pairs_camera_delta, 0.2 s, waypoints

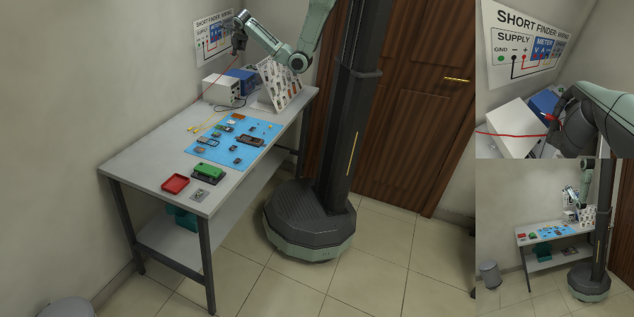R -17 -568 1762, -18 76 62, 18 -60 78, 0, tips 23 45 128, 26 68 130, 8 54 76, -14 52 67. Base. Camera 1668, -1 -81 -59

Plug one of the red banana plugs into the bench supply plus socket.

position x=-68 y=-36 z=-44 rotation rx=+7.3 ry=-20.2 rz=-12.1 thumb thumb_x=+3 thumb_y=+18 thumb_z=-10 index index_x=+1 index_y=-17 index_z=-10 middle middle_x=+0 middle_y=+0 middle_z=+0 ring ring_x=+0 ring_y=-1 ring_z=+0 | base forward=+0 left=+0 turn_left=+0.1
